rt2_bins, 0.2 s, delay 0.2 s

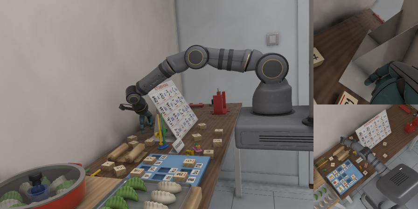R 605 -72 79, 7 -1 -100, -18 -98 0, 38, tips 13 4 105, 13 74 105, 5 36 62. Base. Camera 95 986 404, 38 -91 -18, -92 -37 -10

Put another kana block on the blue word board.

0 128 128 128 128 128 128 134 128 128 128 128 128 128 128 128 128 128 128 128
